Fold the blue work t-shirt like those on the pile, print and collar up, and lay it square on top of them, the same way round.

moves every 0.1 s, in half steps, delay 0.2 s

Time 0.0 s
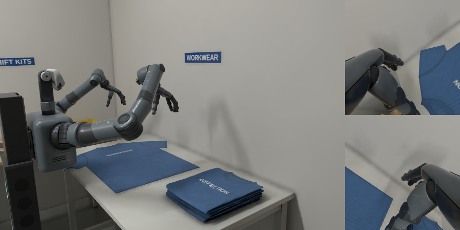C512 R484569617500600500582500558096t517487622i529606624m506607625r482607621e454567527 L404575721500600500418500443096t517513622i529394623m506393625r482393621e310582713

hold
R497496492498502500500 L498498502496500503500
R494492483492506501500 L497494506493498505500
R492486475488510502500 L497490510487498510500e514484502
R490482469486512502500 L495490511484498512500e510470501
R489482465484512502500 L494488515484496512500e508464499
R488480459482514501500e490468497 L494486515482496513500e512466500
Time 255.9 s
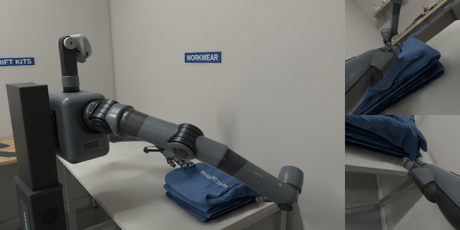C512 R585645488500600500506500600028t559603574i533643596m506653602r478644597e507565463 L501634562525590463449545574028t558397574i533358597m506347601r478359601e393600624

hold
R502498502 L500498500
hold
R500500502
hold
hold
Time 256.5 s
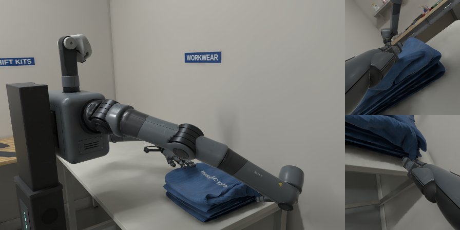C512 R585645488500600500506500600028t559603574i533643596m506653602r478644597e507565464 L502634562525590463449545574028t558397574i533358597m506347601r478359601e393600624

R499500504 L500502500
R497504508 L500506500498502498500
R495504511 L500508500
R495504511 L500506500
R495504509 L498506498
R495504509 L498506498
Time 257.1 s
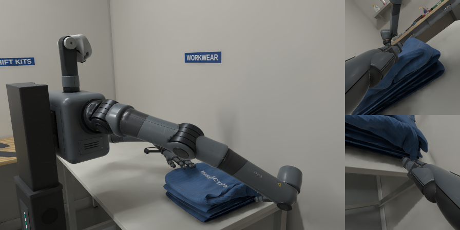C512 R585646490500600500506500600028t559603574i533643596m506653602r478644597e507564463 L502635562526589462450546574028t558397574i533358597m506347601r478359601e393600624

R497502510 L500506500
R496500513 L500506500
R496500513 L500506500
R495498511 L500506500
R497498510 L500506500r500501500
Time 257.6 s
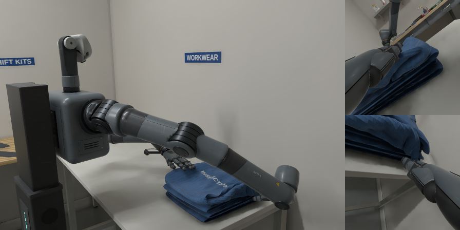C512 R584646493500600500506500600028t559603574i533643596m506653602r478644597e507563463 L502637562526589462450546574028t558397574i533358597m506347601r478359601e393601623

R497496508500500498500 L498506500r500497496
R495494509 L500506500
R497492508 L500506500
R497494508e500486500 L500506500
R497492508 L500506500
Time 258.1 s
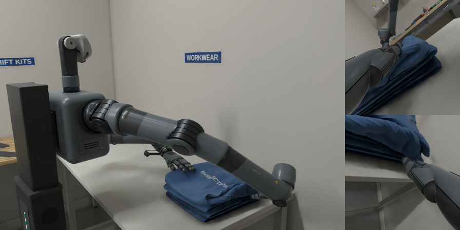C512 R583645496500600500506500600028t559603574i533643596m506653602r478644597e507560461 L502638562526589462450546574028t558397574i533358597m506347601r479359601e393601623

R497490508 L498506502
R497490506 L498506500
R499488504 L500506500
R499488504 L500506500r500501500
R498490502 L500506500r500497496
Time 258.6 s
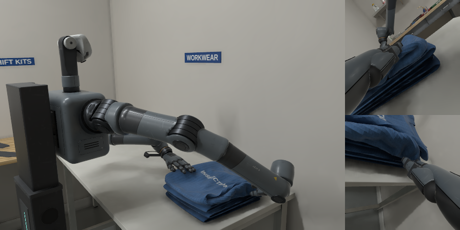C512 R582643497501600500506500600028t559603574i533643596m506653602r478644597e507557461 L502640562526589462450546574028t558397574i533358597m506347601r478359601e393602622

R498490502 L500504500
R498488502 L500504498
R499488504 L500504500
R499488504 L500504500
R499490504 L500504500r500501500
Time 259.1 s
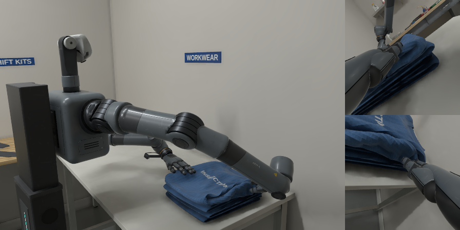C512 R582640498500600500506500600028t559603574i533643596m506653602r478644597e507555460 L502641562526589462450546574028t558397574i533358597m506347601r478359601e393602622

R497492506 L498506500r500496495
R495492509 L498506500r499495493
R495492509 L500506502r499494491
R495494509 L500506500r499496492
R495496509 L500506500r500498495
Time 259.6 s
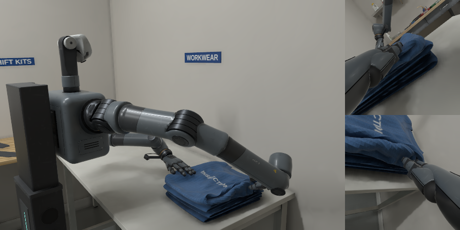C512 R581638500501600500506500600028t559603574i533643596m506653602r478644597e506553459 L501643562526589462450546574028t558397574i533358597m506347601r478357599e393602621

R495496511 Lr500499496
R495496511 L500504500r500500501e503496504
R497498510 L500504500r500502503
R497498510 L500504502r500502504
R495498511 L500506500r500501502
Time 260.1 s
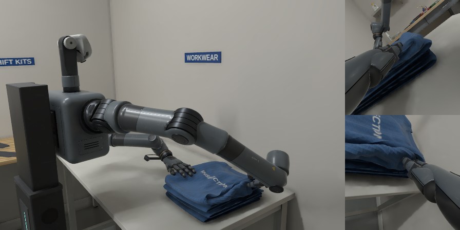C512 R580637503500600500506500600028t559603574i533643596m506653602r478644597e506551458 L502644562526589462450546574028t558397574i533358597m506346601r478355595e393602621

R495498511
R495500511 L498504500
R497500508 L500504500
hold
Lr500501501
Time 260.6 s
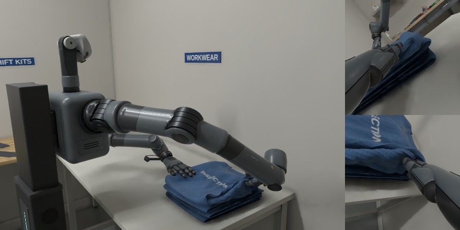C512 R579637505500600500506500600028t559603574i533643596m506653602r478644597e506551458 L501645562526589462450546574028t558397574i533357597m506346601r478355596e393603621

hold
Lt501500500
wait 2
Ri500500501
R498500498
hold
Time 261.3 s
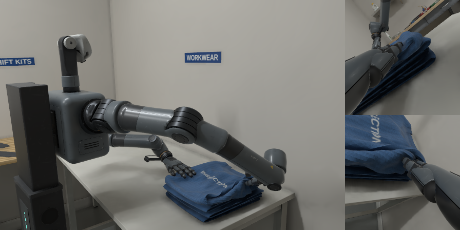C512 R579637505500600500506500600028t559603574i533643596m506653602r478644597e506551458 L502645562526589462450546574028t559397574i533357597m506346601r478356597e393603621

R500500500 Lt499500501m500501501
hold
Ri500500499
Lt501501500r500501501
R500500498i500500498
Ri500500499 Lt500500499
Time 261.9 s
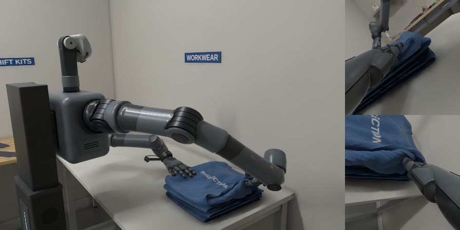C512 R579637505500600500506500600027t559603574i533641598m506653602r478644597e506551458 L502645562526589462450546574028t558397575i533357597m506347602r478356597e393603621

Ri500500498
Ri500500497
hold
R500500498i500502494 L500502500
R501500494i500502497 L500506500500498502500t499500500m500500499
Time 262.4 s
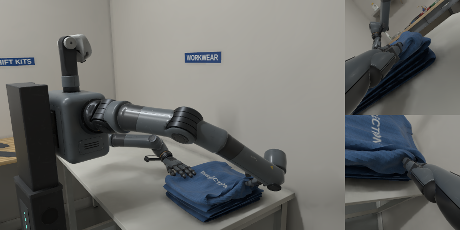C512 R579637505500600500506500600027t559603574i533640599m506653602r478644597e506551458 L502645562526589462450546574028t558397574i533357597m506347602r478356597e393603621

R500500488i500502499 L500508500t498500500
R500500484i500502500 Lt498499500
R501498480i500500501 L500504500t496498500r500500501
R503498475 L500504500t495498500m500500501
R502496471 L500500500t497499500
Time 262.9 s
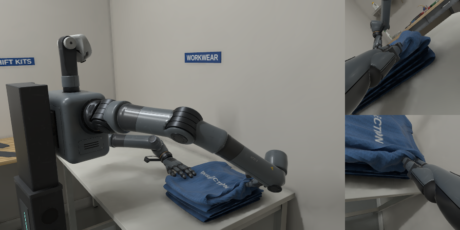C512 R579637501500600500506500600028t559603574i533643595m506653602r478644597e506550457 L502646562526589462450546573028t556396574i533357596m506347600r478355596e393603621

R503492465 L500494500
R503480463 L500486500
R502468467 L500478500m500501501
R499452478502494500500 L500468500t501500501r500501500
R493436491502486498500 L500464500t504501501
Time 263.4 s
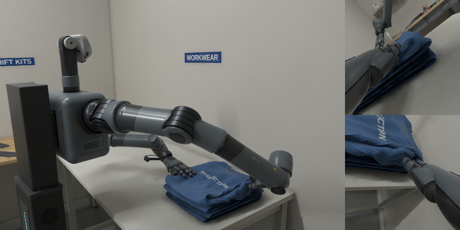C512 R580633493501600500506500600028t559603574i533642596m506653602r478644597e504548454 L502643562526589462449546573027t553395574i533357596m506347601r478356597e393602622

R488428504503480495500 L500462500
R487426510503478495500 L500462502r500501500
R489430512503476495500 L509464507t498499500r500501500
R490432514501478496500 L522468515r500496495
R491434519501478496500 L538478523t500500499
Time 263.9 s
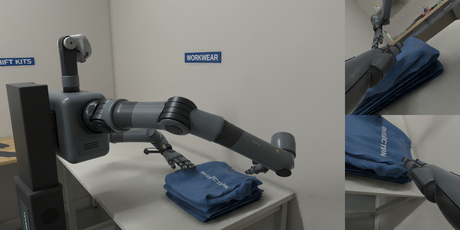C512 R577614493505600503488497599028t559603574i533642596m506653602r478644597e501541451 L502634563526589463449545573028t558397574i533357596m506347602r479361603e393599624

R491436525502478498500 L549486534t499500500
R492438531500478498500 L558494542t501500500
R493440539500480498500 L565502545
R494442545500480498500 L560508542
R495442551500480500500 L554510539r500501500
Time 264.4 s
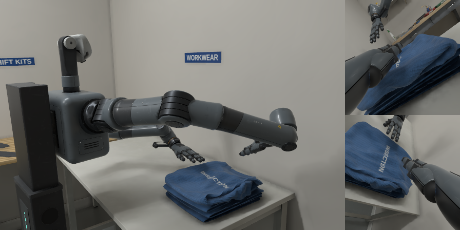C512 R575597500508600505468498595028t559603574i533642596m506653602r478644597e501537452 L515631571525589462449545573028t558397574i533357596m506347602r478359601e405595622

R496444555500480500500 L540514529r500497496
R496444559500478498500 L527516520
R496462543500484498500 L514512512
R497484521
R498498502 L500500498
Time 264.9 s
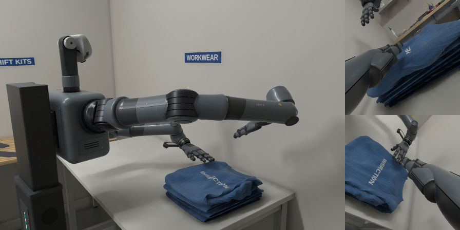C512 R574583514509599506451499587028t559603574i533642596m506653602r478644597e505536459 L525634578525589462450545573028t558397574i533357596m506347602r478359601e415591616

hold
Lr500501500
Lr500497496
hold
R498500502 L498500502
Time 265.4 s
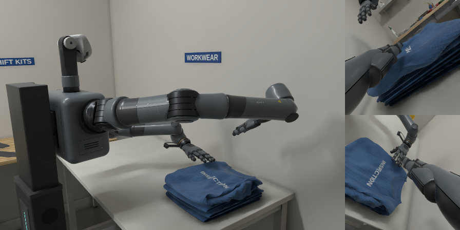C512 R574583514508599506451499587028t559603574i533642596m506653602r478644597e506536460 L525634578525589462449545574028t558397574i533357596m506347602r479361603e415591616

R498500502 L498500502
hold
hold
L500508500r500501500
L500516498r500497496
L500522498500500498500
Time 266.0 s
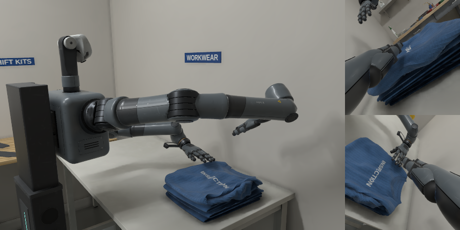C512 R574583514508599506451499587028t559603574i533642596m506653602r478644597e506536460 L525634578525589462449545574028t558397574i533357596m506347602r478359601e415591616

L500524500
L498526500
L498524500e503500495
L500524500
L500522502r500501500
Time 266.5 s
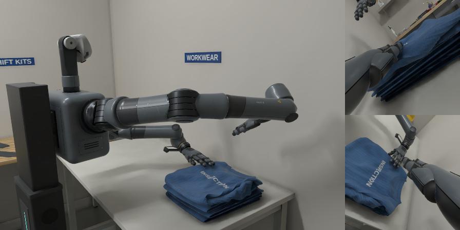C512 R574583515508599506451499587028t559603574i533642596m506653602r478644597e506536460 L525641578526589462450546573028t558397574i533357596m506347602r478359601e416592613

L500518500r500497495
R500500498 L500516500r500496494
L500512498r499495492
L500510500r500496493
L500508500r500499496
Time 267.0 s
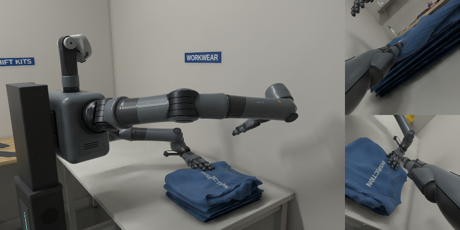C512 R573583514508599506451499587028t559603574i533642596m506653602r478644597e506536459 L525645578526589462450546573028t558397574i533357596m506347602r478357599e417593611

Lr500499496
Lr500499496
hold
Li500501502r500501500
Lr500503504
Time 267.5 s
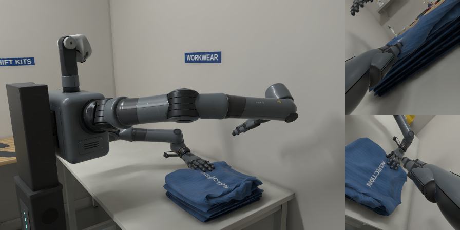C512 R573583514508599506451499587028t559603574i533642596m506653602r478644597e506536459 L525646578526588461450547573028t558397574i533357595m506347601r478355593e417593611

Li500502502r500502505
Li500501501
L500498502505498503500i500501501r500502503
L500492502i500502502r500501501
L502480502
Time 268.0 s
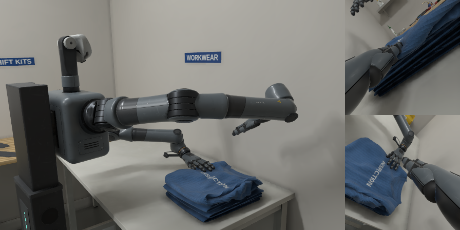C512 R573583514508599506451499587028t559603574i533642596m506653602r478644597e506536459 L525646578526589462450546573028t558397574i533356595m506347601r478355597e417593611

L502470500i500503502
R500500502 L500456502
L498446502i500499499
L497434505505500503500i500499499
L493424511507500505500i500499499e491470540
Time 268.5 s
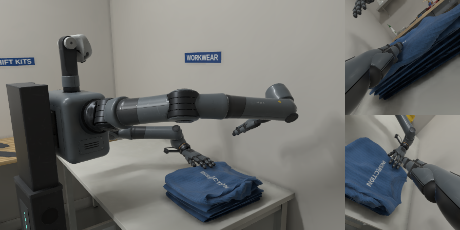C512 R574583514508599506451499587028t559603574i533642596m506653602r478644597e506536460 L525638578525590464449544574027t558397574i533360598m506347602r478356597e415591616

Re498492502 L490420516507500505500i500499500e490464542
L488422516507500507500
L486424518507500507500
L486424518509498507500i500500499
L487424520511498509500i500501500
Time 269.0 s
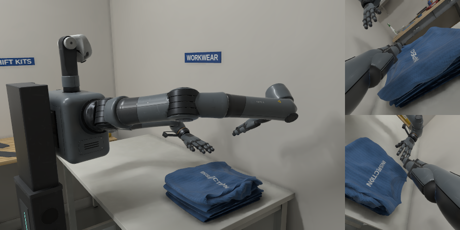C512 R574583515508599506451499587028t559603574i533642596m506653602r478644597e506535460 L523618582521593470446537576028t558397574i533357596m506347602r478356597e413583625

L485426520514498512500
L481426521516496512500i500501500
L478428519516496514500i500501500
L477428521516496514500i500497496e503440522
L475428522518496514500
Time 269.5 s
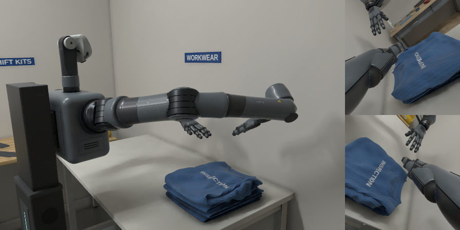C512 R574583514508599506451499587028t559603574i533642596m506653602r478644597e506535460 L518599588513598482441522578026t558397574i533361601m506347602r478356597e412571632

L473430524518496514500
L473436524516496512500
L484460514509498509500
L495484505
Li500501500
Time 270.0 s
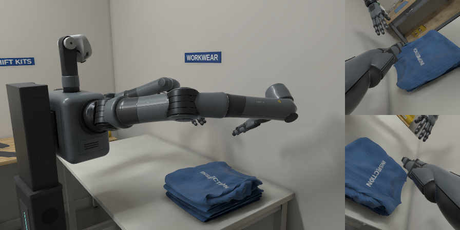C512 R574583514508599506451499587028t559603574i533642596m506653602r478644597e506535460 L511581595502600498436503577026t558397574i533360600m506347602r478356597e412557636

Li500497496
hold
hold
hold
L498500498
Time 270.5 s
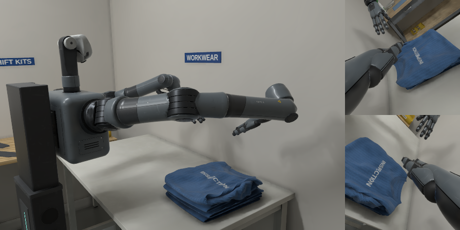C512 R574583515508599506451499587028t559603574i533642596m506653602r478644597e506535460 L511580595501600498436502577026t558397574i533360600m506347602r478356597e413557636

hold
Li500501500
Li500497496
hold
Lt503502501i500497496
Lt518518511i499506506m500506506r500502502
Lt521547529i498517515m500517514r501510510
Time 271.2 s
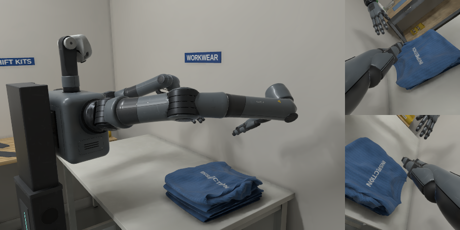C512 R574583515508599506451499587028t559603574i533642596m506653602r478644597e506535460 L511580595501600498436502577026t558397574i533360601m506347602r478356597e413557636

Lt501575544i497526519m500533520r502518515
Lt459591540i497525515m500533514r503531520
Lt444573523i498517508m500528509
Lt452546505m500515504r502518508
Lt476522496r501508503
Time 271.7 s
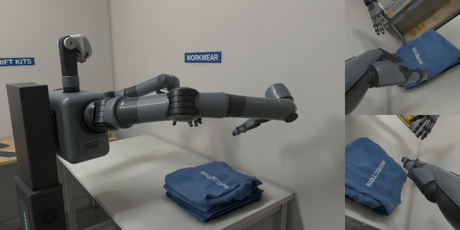C512 R574583515508599506451499587028t559603574i533642596m506653602r478644597e506535460 L511580595501600498436502577086t543491625i529393623m506386622r481385618e413557636

Lt489509497
Lm500501500
Rt503498500i500499502
Rt516485509i499493509m500494506r500498502
Rt522457527i497478520m500482515r501490510
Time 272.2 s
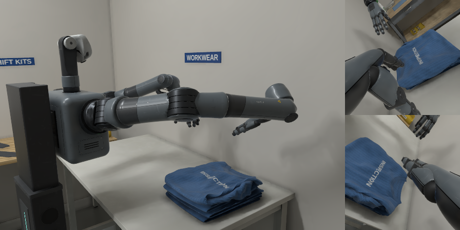C512 R574583515508599506451499587028t559603574i533642596m506653602r478644597e506535460 L511580595501600498436502577096t517513622i529398625m506393625r482393621e413557636

Rt504428542i496469523m500469518r502480517
Rt464411542m500469515r503474518
Rt440423525i498486508m500475509
Rt453451507i499492504m500483504r502482508
Rt477475497r501489504
